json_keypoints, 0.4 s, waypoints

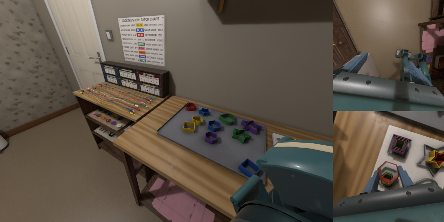R -12 -686 87, 21 32 -92, 85 -53 1, 49. L 332 434 296, 0 0 -100, 0 -100 0, 110. Base. Head -32 33. Camera 105 -47 475, 71 -44 -55, -53 -85 0
{"right": {"points": [-37.6, -724.9, 197.7, -41.7, -667.9, 86.6, 16.9, -704.5, 87.2]}, "left": {"points": [332.3, 434.2, 416.0, 332.5, 369.2, 296.1, 332.3, 499.2, 296.0]}, "base": [0.0, 0.0, 0.000], "head": [-0.559, 0.577]}

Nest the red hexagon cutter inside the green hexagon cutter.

{"right": {"points": [-63.7, -737.8, 189.7, -63.0, -683.9, 78.2, -12.3, -718.0, 78.8]}, "left": {"points": [332.4, 434.2, 415.9, 332.5, 369.2, 295.9, 332.3, 499.2, 295.9]}}
